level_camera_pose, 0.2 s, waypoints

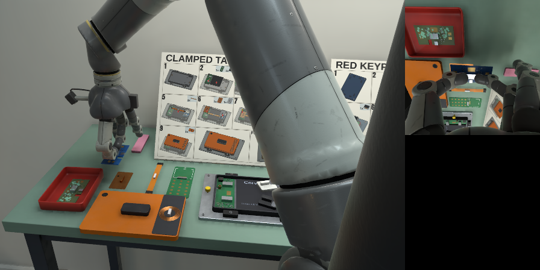R -208 409 705, 0 100 1, 9 -1 100, 12, tips 0 -21 159, 30 96 176, 0 14 161, -30 105 172. Base. Camera 476, 1 46 89, 100 -2 0
R448602426500600501509499600012t500500500i500500500m500500500r500500500 B500500500

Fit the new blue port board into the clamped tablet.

R454602415500600500509500600000t500507497i500500499m500489495r500503499
